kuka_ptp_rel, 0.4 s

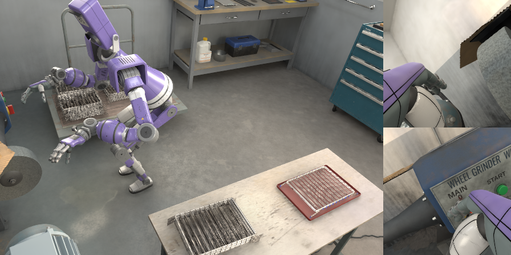R joints 34 23 5 129 39 -56 59, 535 -161 746, 38 78 -50, 90 -43 2, 96, tips 15 -10 124, 21 104 125, 4 106 125, -13 106 122. L joints 35 58 -24 129 -36 -80 89, 522 375 735, 60 42 -68, -55 -41 -73, 96, tips 15 12 123, 21 -106 124, 4 -106 125, -13 -107 122. Torso joints 219. Base. Camera 624 1489 1738, -47 -64 -60, -84 53 10

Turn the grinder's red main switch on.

R: PTP_REL {A1 1.87, A2 7.64, A3 -8.06, A4 -3.82, A5 -6.19, A6 11.45, A7 -19.00}
R: GRIP(90.4)
R: SET_thumb({thumb_x 0.1, thumb_y 1.3, thumb_z -0.7})
R: SET_index({index_x -0.1, index_y -4.2, index_z 0.0})
R: SET_middle({middle_x 0.0, middle_y -2.7, middle_z -0.4})
R: SET_ring({ring_x 0.1, ring_y -5.2, ring_z 0.1})
L: PTP_REL {A1 -0.05, A2 0.04, A3 0.03, A4 0.02, A5 0.01, A6 0.01, A7 0.05}
